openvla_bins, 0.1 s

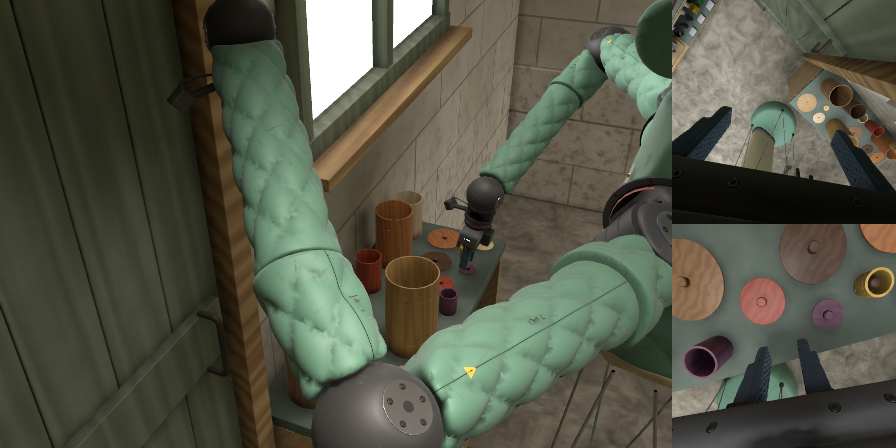R 334 93 1891, -10 78 62, 50 -50 71, 30. L -108 -61 1009, 4 83 55, -10 -55 83, 110. Camera 1220, -4 -83 -55

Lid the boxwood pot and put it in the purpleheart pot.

124 138 112 130 127 132 69 128 128 128 128 128 128 255
